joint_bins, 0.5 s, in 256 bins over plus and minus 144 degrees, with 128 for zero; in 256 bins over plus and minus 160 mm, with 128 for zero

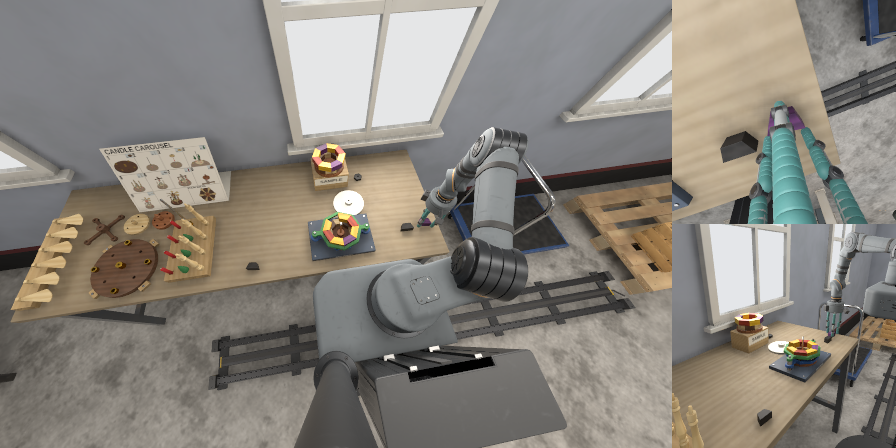R joints 82 -55 74 92 -3 17 -52, 416 -321 32, -1 1 -100, 35 -94 -1, 53. Torso joints 903. Base. Camera 4 159 937, 46 -7 -89, -16 -99 0

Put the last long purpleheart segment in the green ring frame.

128 128 128 128 128 128 128 5 128 128 128 128
